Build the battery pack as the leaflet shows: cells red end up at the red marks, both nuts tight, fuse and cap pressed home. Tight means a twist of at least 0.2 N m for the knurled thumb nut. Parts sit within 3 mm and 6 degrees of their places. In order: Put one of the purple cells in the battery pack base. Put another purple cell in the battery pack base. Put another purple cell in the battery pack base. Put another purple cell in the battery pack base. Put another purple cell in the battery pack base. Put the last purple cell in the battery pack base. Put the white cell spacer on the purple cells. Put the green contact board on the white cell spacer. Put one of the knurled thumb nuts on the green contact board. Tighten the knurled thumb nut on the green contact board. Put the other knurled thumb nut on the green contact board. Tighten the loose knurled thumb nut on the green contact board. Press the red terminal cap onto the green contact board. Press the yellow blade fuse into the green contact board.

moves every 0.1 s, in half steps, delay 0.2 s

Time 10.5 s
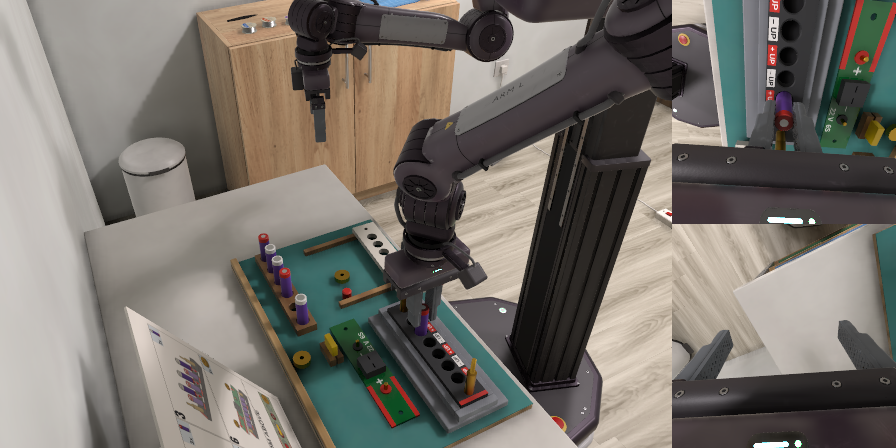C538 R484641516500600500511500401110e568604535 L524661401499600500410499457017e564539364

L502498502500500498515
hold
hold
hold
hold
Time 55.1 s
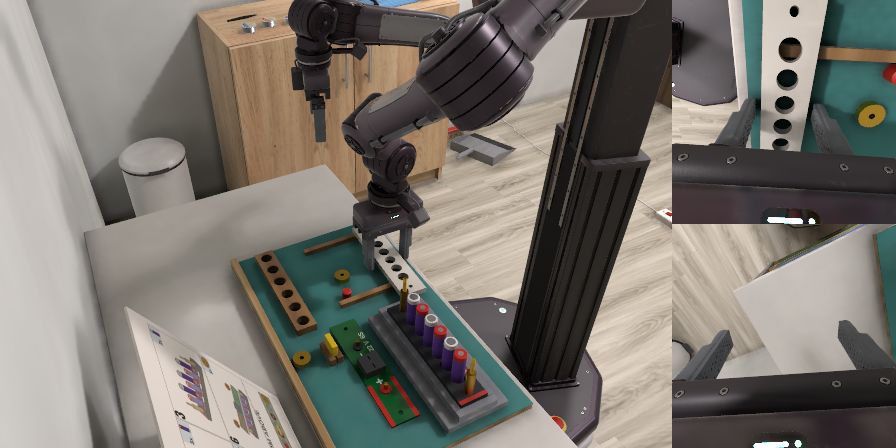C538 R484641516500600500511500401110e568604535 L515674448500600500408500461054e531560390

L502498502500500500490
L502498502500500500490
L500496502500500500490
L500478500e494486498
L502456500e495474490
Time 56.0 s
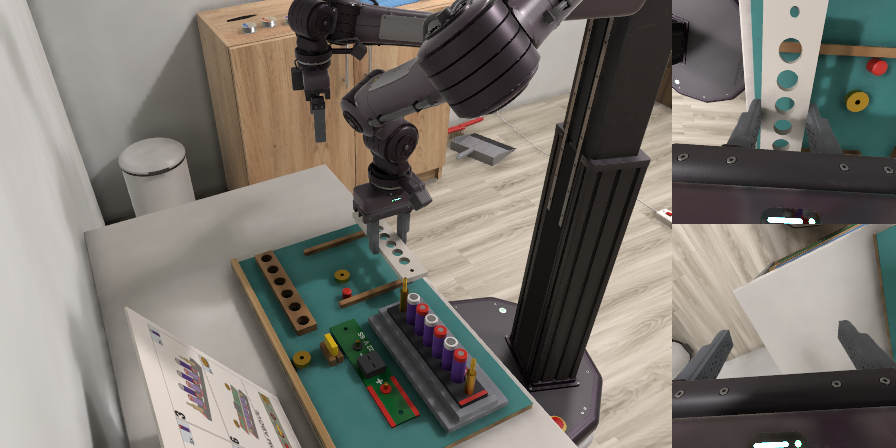C538 R484641516500600500511500401110e568604535 L515660447500600500408500461043e531552385

L521444424
L524466408500498500500
L523480400
L525486400
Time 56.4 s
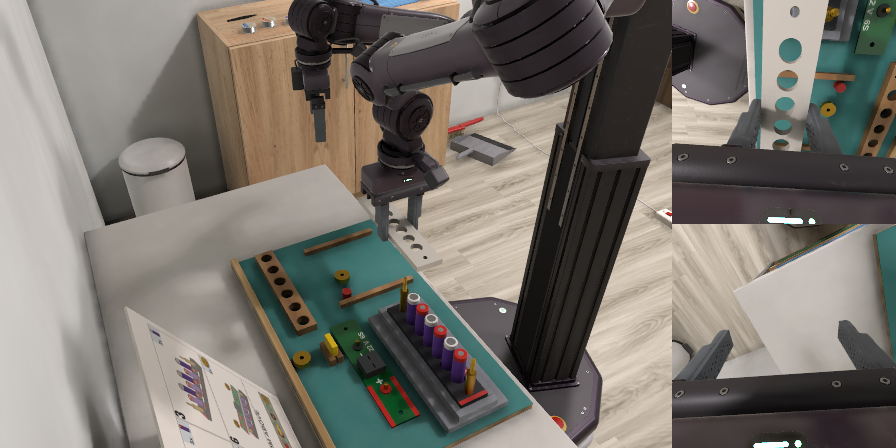C538 R484641516500600500511500401110e568604535 L519647430500600500409499459043e546542371

L525488402
L525488402500498500500
L524490404
L522494412498498500500
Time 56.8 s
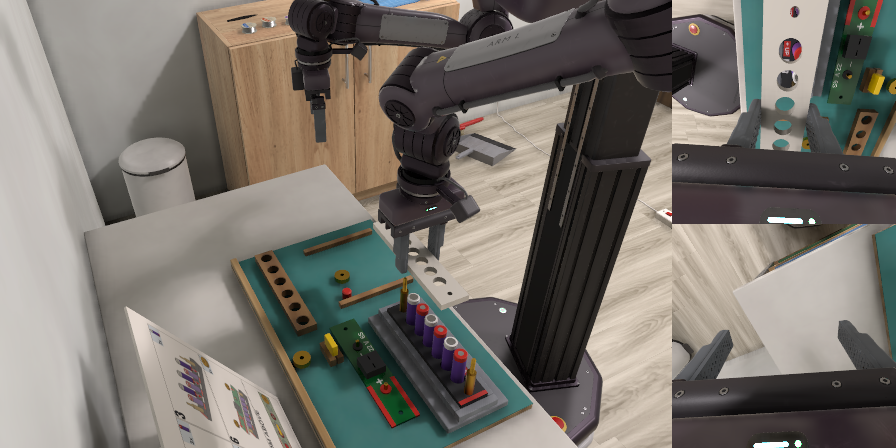C538 R484641516500600500511500401110e568604535 L524644408500600500409500459043e569536362

L518514437
L510532463
L503530486
L502518500
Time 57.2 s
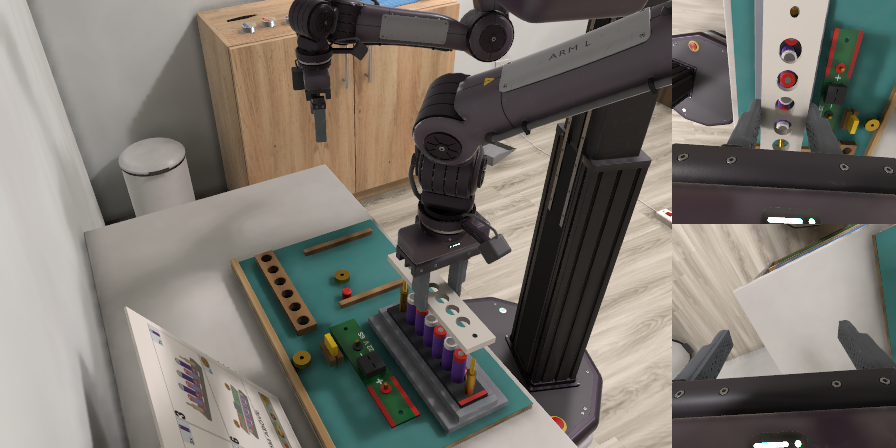C538 R484641515500600500511500401110e568604535 L528647393500600500409500458043e579534361

L502506504
L502500502
hold
hold
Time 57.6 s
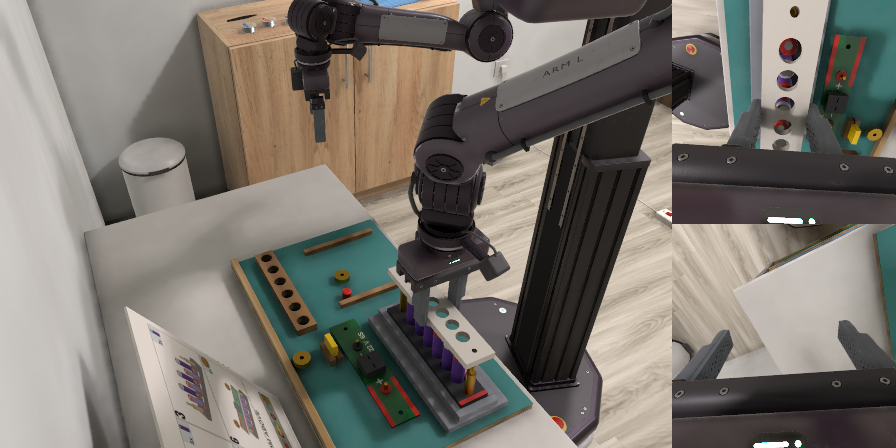C538 R484641516500600500511500401110e568604535 L527650392500600500409500458043e578535361

L502504502
L502508502
L502512502
L502512502
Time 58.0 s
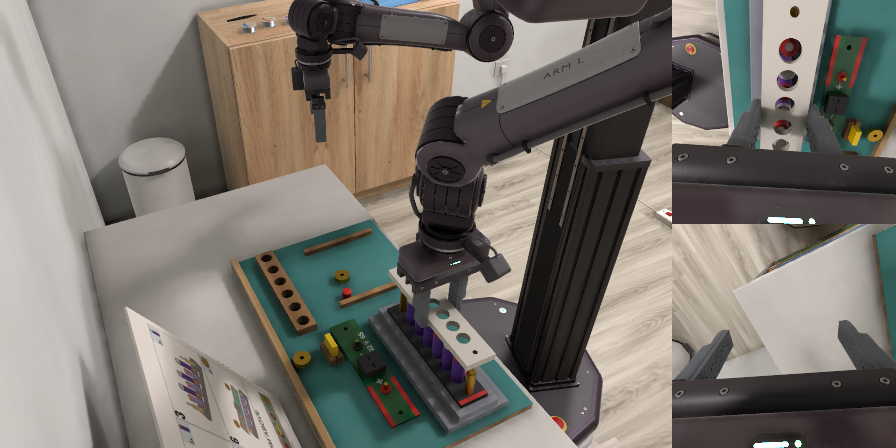C538 R484641516500600500511500401110e568604535 L528651392500600500409500458043e577535361

L502512502
L502514502e482500501
L502514502
L500512502500500500500
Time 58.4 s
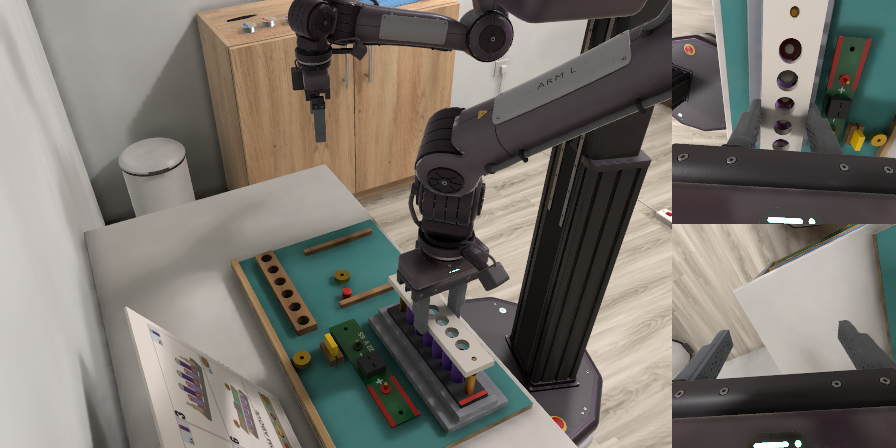C538 R484641516500600500511500401110e568604535 L528655392500600500409500458043e575536361

L502514504
L502514502
hold
L502500502
